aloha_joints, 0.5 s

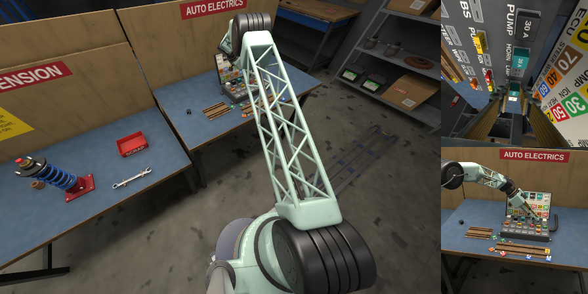R joints -4 69 50 -51 53 95, 1188 -129 942, 32 -60 -74, 88 47 0, 26. Torso joints 166. Base. Camera 51 203 1585, 57 -5 -82, -9 -100 0
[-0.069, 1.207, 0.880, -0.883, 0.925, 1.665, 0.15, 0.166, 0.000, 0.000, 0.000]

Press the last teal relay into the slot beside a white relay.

[-0.062, 1.233, 0.850, -0.842, 0.925, 1.628, 0.10, 0.166, 0.000, 0.000, 0.000]
